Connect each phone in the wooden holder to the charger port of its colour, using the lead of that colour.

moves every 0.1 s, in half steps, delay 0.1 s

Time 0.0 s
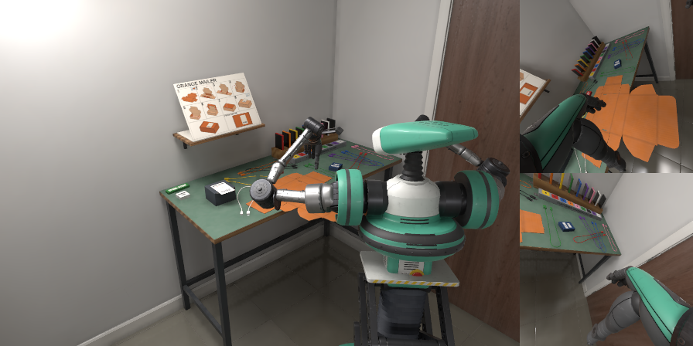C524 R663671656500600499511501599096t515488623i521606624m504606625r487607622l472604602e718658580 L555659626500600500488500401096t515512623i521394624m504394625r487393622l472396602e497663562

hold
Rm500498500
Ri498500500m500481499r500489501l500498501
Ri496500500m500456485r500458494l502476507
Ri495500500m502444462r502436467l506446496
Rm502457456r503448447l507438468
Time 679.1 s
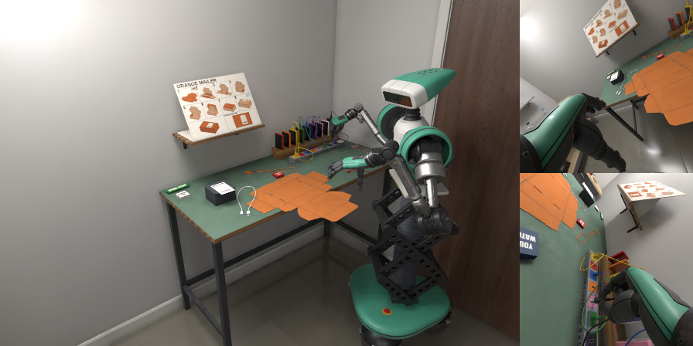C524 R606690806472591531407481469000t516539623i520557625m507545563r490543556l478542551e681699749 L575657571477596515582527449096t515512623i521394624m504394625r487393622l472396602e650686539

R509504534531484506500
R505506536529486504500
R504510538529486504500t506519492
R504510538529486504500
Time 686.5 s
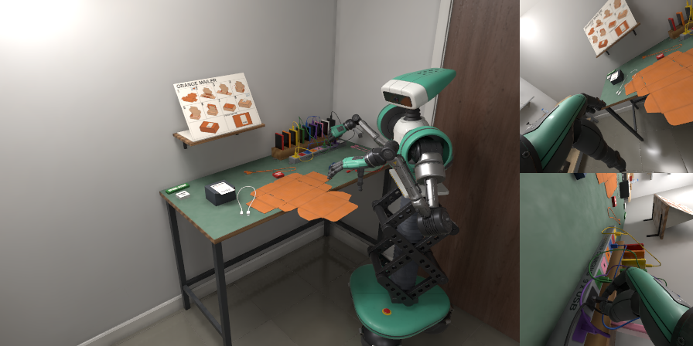C524 R606711830462575554415496447000t513539624i516558625m507545562r490543556l478542551e680698750 L575657571477596515582527449096t515512623i521394624m504394625r487393622l472396602e650686539

Re492504497
hold
hold
R499506502502496501500t504511496i502488496
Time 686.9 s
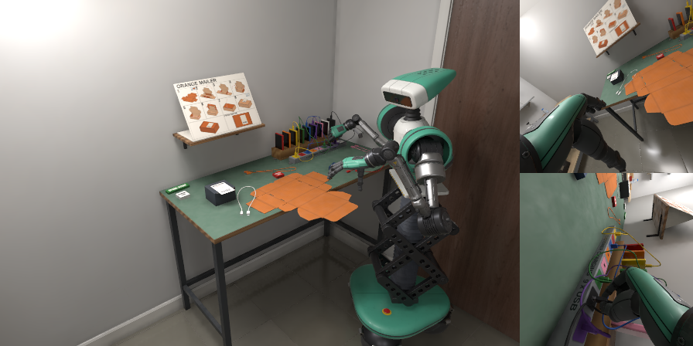C524 R606711831462575554415495447000t513539624i516558625m507545562r490543556l478542551e679699750 L575657571477596515582527449096t515512623i521394624m504394625r487393622l472396602e650686539

R499508502504494501500t504517494i503483494m500500501
R501510498503502500500i503482493
R502510497500512500500
R501510498498508499500t505517494
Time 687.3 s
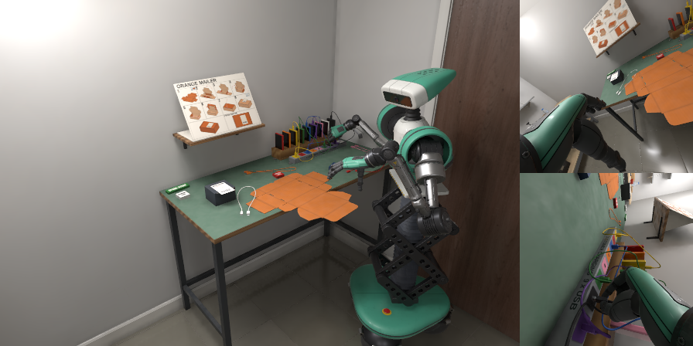C524 R606711830461573556415496447000t512540624i516558625m507545563r490543556l478542551e679700748 L575657571477596515582527449096t515512623i521394624m504394625r487393622l472396602e650686539

R502512501498498499500
hold
hold
R500504503
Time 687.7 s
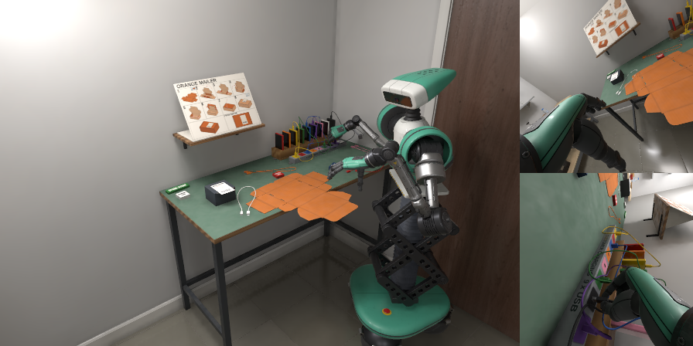C524 R606711830461573556415495447000t511540624i516558625m507545563r490543556l478542551e679700749 L575657571477596515582527449096t515512623i521394624m504394625r487393622l472396602e650686539

R500498503497500498500t505514495i503484494m500500499
R500496503t505512496i503486495
R500494503t504512496i502487495
R500494503t503511496
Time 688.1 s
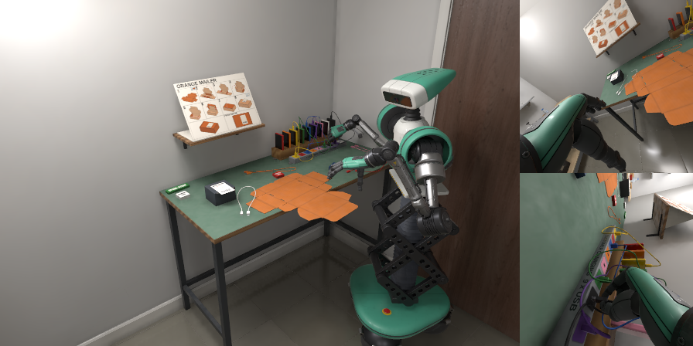C524 R606711831462574555415495447000t513540624i517558626m507545563r490543556l478542551e679699750 L575657571477596515582527449096t515512623i521394624m504394625r487393622l472396602e650686539

R499496502i501488496
R499500502t503511496
R499504502t503511497
R500506500
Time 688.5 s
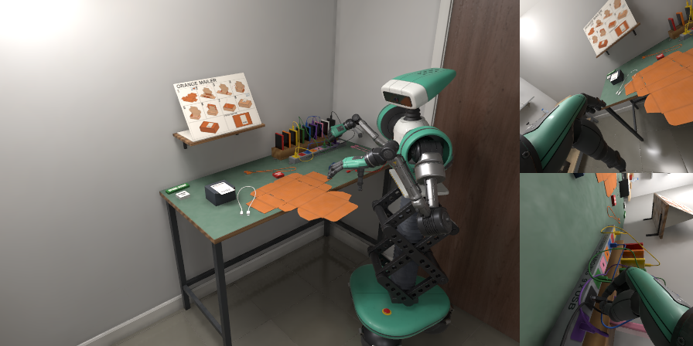C524 R606711831462574555415496447000t513539624i516558626m507545562r490543556l478542551e679699750 L575657571477596515582527449096t515512623i521394624m504394625r487393622l472396602e650686539

R500506500t503510497i502489497
R500506500i502489496
hold
hold
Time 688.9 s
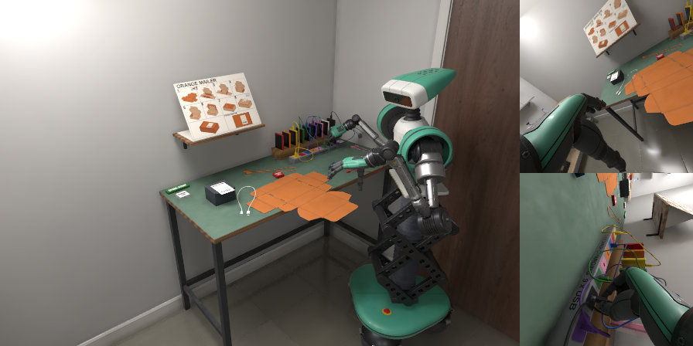C524 R606711831462574555415495447000t513539624i516558626m507545562r490543556l478542551e679699750 L575657571477596515582527449096t515512623i521394624m504394625r487393622l472396602e650686539

R500502500501496498500
R500498500502494497500
R500496500502494497500
R501496498503494500500
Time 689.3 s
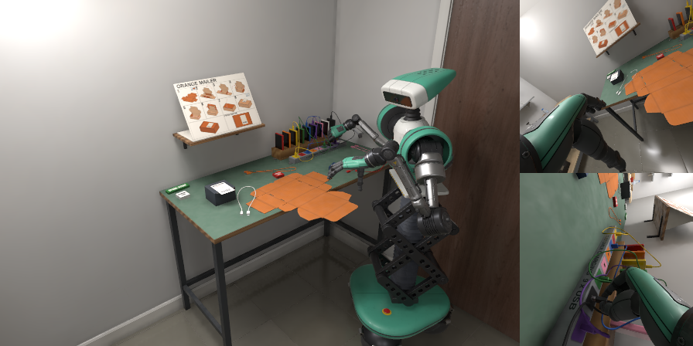C524 R606711831461574555416497445000t514539624i516558625m507545562r490543556l478542551e679698751 L575657571477596515582527449096t515512623i521394624m504394625r487393622l472396602e650686539

hold
R502498501500498500500
hold
hold
